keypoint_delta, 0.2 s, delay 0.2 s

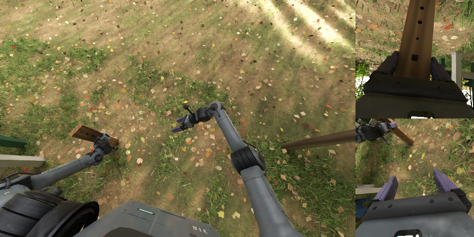R -9 759 244, -77 62 -11, 28 50 82, 94. L -574 878 181, -61 67 42, -57 0 -82, 82. Base. Head 15 69. Camera 1128, 0 93 36, 100 0 0

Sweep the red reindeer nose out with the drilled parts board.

R500500500 L502499499505500509494500493 B500500500
